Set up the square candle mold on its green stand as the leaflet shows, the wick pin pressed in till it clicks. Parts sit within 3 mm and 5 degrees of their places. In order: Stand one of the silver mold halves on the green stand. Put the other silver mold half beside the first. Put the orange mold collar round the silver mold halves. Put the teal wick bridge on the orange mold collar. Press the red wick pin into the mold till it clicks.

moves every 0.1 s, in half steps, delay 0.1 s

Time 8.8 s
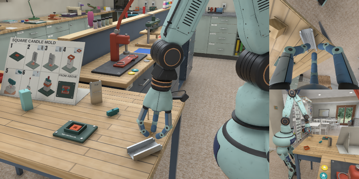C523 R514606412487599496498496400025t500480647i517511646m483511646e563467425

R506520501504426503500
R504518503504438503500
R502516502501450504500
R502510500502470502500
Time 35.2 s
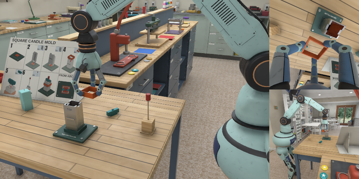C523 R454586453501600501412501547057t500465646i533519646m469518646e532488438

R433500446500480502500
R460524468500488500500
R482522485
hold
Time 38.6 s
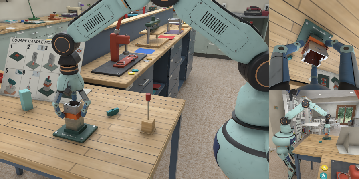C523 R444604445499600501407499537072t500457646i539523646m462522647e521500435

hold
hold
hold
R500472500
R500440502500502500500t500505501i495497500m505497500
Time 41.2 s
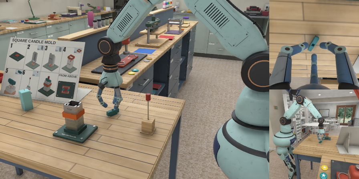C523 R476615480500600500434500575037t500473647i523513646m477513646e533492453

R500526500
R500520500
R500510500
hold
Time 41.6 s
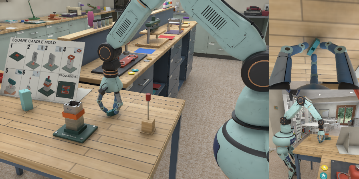C523 R476620480500600500434500575037t500473647i523513646m477513646e531494454

R500500500
Rt500505500i496498500m504498500
hold
Rt500505500i496498500m504498500
Rt500505500i496498500m504498500
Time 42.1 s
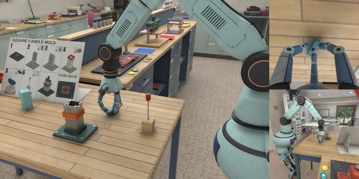C523 R476620480500600500434500575029t500478647i520512646m481511646e531494454

Rt500505500i496498500m504498500
Rt500505500i496497500m504498500
Rt500505500i496497500m504497500
Rt500500499i496497500m500499500
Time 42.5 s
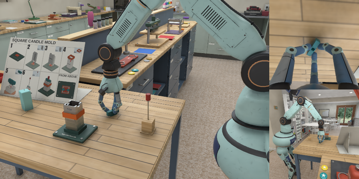C523 R476620480500600500434500575020t500483648i516510647m484510647e531494454

Rt500503499i497498499m502498499
Rt500507497i494496497m506496497
Rt500511495i491494494m510494494
Ri491493494m510493494
R500496500t500511495m507493496
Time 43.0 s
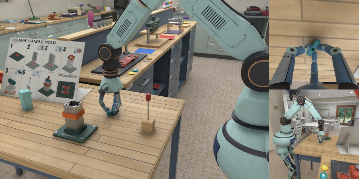C523 R476620480500600500434500575015t500484647i511509645m488509645e531494454

R500490500t500510496i496493497m504493498
R500482500i496492497m502493498
R500472500
R500474500
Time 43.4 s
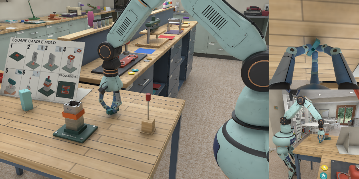C523 R476617480500600500434500575013t500483647i511509645m490508644e533492453

R500488500i497492497m502493498
R500498500
hold
hold
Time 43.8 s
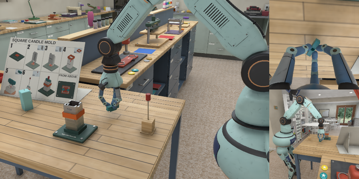C523 R476614480500600500434500575013t500483647i511508645m490508645e533491453

R484482484498516498500t500511495i498492498m501493499
R468462467498532498500
R455444451499544496500
R446432442497554495500i493494496m506495496
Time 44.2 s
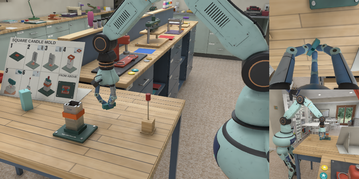C523 R470607473502600499451502587013t500483647i511508645m490508645e533490449

R441428437496560497500
R439426436494560497500
R441428437494560497500
R441430435494560497500
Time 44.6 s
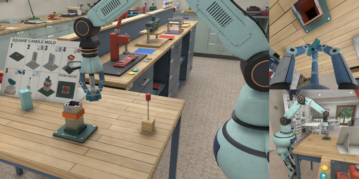C523 R457590459502600495495505600012t500483647i510508645m491509644e531490442

R439444434494560499500
R441464437494556499500
R460502458496538499500
R482536483498520500500m504493497
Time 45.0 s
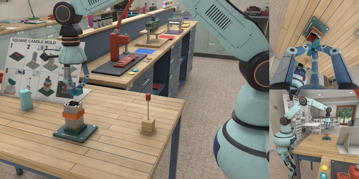C523 R445583447501600491533509594012t500483647i510508645m491509644e526494438

R497532495498510502500
hold
hold
hold
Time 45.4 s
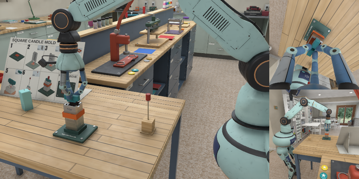C523 R445587446499599490537510592012t500483647i510508645m491508644e526495438

hold
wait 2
R498506500
R498512502502500500500
R498514502
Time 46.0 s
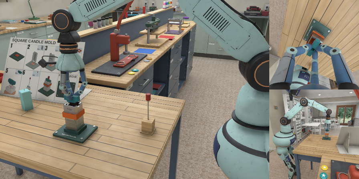C523 R444589446499600490537509592012t500483647i510508645m491508644e525495438

R500512500
R500514500
R500516500
R500514500
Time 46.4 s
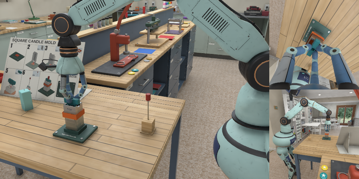C523 R444592446499600491537509592012t500483647i510508645m491508644e524496438

R500512500
hold
R500502500
hold
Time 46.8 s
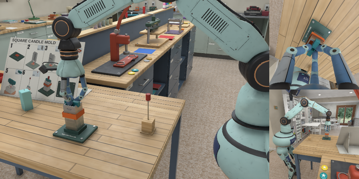C523 R444593446499600491537509592012t500483647i510508645m491508645e524497438

hold
Rt500508496i496495497m504496497
R500498500t500503499i499498499m501498499
R500496500t500499500i501501500m499500500
R500494500t500497500i503501500m497501500
R500490500t500495499i504502500m495502500
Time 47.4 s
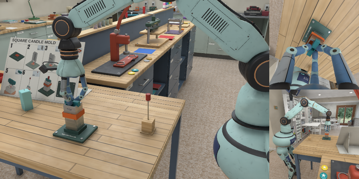C523 R444593446499600491537509592015t500481647i511509645m490509645e524496438

R500488500t500491499i511504501m488505501
R500492500t500493500m489504502
Rt500496500
Ri504501501
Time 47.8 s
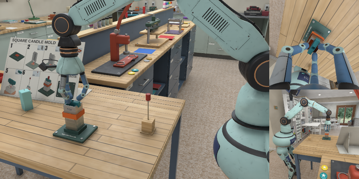C523 R444591446499600491537509592034t500473647i520513646m480513646e525496438

hold
R502498500t500505500i498498501m502498501
R514480500500502500500t500507498i492495497m508495497
R534462501502504500500t500504500i497498500m503498500
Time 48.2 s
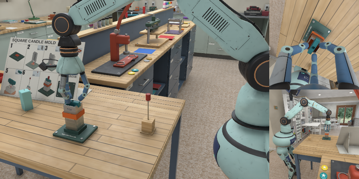C523 R445589446499600491538509592030t500477646i520512646m480512646e526494438

R565458499504508501500t500508497i489493495m511493495
R593466497504512499500t500499501i502501501m498501501
R607472497504514499500
R609480500504512499500
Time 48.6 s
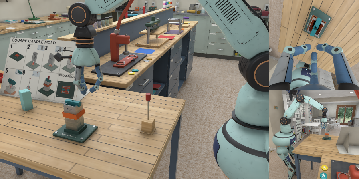C523 R464581446498600494545507589024t500479646i517510645m483510645e542479436

R611484500505512497500
R611484500505514497500
R611482500505514497500
R611484498505514497500
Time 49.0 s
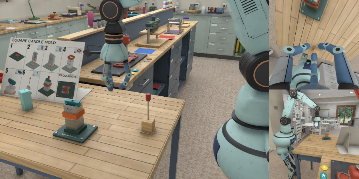C523 R488578446498600497553503585028t500478647i519511646m481511646e561468433

R609492498503514496500
R601502499503512496500
R573516501503508496500
R542528500
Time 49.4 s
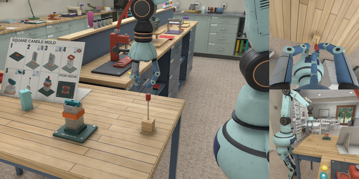C523 R509578446499600500560501580028t500478647i519511646m481511646e578463430

R518522501
hold
hold
R500500500
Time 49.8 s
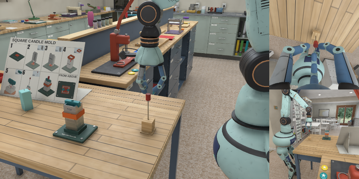C523 R511581446500600500561500580028t500478647i519511646m481511646e578463430

hold
hold
R499504504
R499510510
R499516508
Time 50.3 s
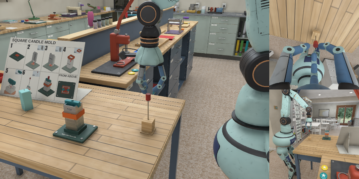C523 R511581446500600500561500580028t500478647i519511646m481511646e576463430

R500520502
R500522500
R502522500
R500518500
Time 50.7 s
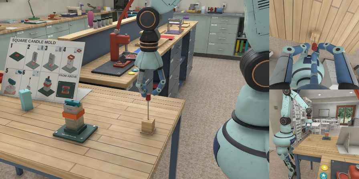C523 R511586447500600500561500580028t500478647i519511646m481511646e573464431

R500514500
hold
hold
hold
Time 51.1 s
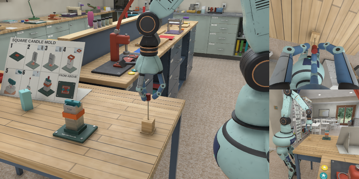C523 R511588447500600500561500580028t500478647i519511646m481511646e572464432

R500500500t500505500i497498500m503498500
hold
Rt500505500i496498500m503498500
Rt500505500i496498500m503498500
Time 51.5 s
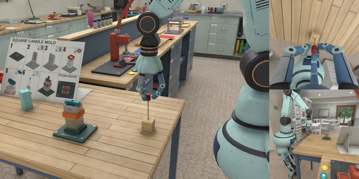C523 R511588447500600500561500580021t500483647i516509646m484509646e572464432

Rt500505500m503498500
Rt500505500i496498500m503498500
Rt500501500i499499500m501499500
Rt500510495i488493493m512493493
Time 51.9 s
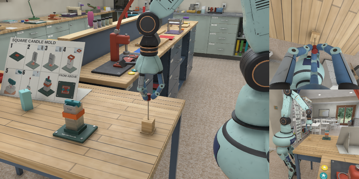C523 R511588447500600500561500580015t500486647i514508647m485508647e572464432

Rt500520488i476486483m525486483
Rt500527482i468481473m532482474
R500496500t500525483
R500490500i469483475
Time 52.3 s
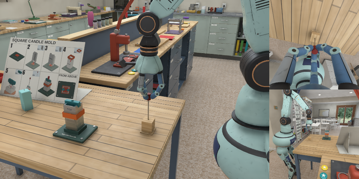C523 R511588447500600500561500580011t500489645i512506645m487508645e572464432

R500482500
R500472500
R500474500
hold
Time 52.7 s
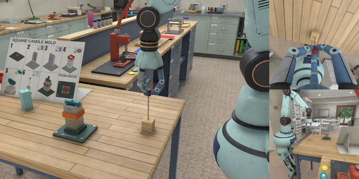C523 R511583447500600500561500580011t500489645i512507645m487508645e576463431

R500498500
hold
hold
R500474500
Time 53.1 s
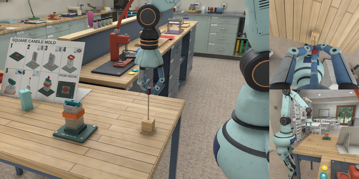C523 R511583447500600500561500580011t500489645i512507645m487508645e576463431

R500444500
R496418499
R488404498
R462404496i469484475
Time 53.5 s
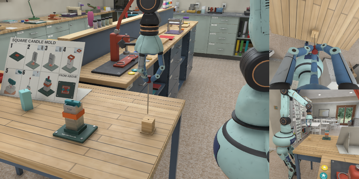C523 R510566447499600500561500580011t500489645i512507645m487508645e585462428

R434412496
R408436495
R392460494
R384480491
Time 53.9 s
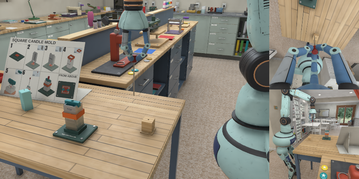C523 R492551446500600500561500580011t500489645i512507645m487508645e574464430

R382490491
R380498491
R380502493t500523485i468485475m531482474
R382504493
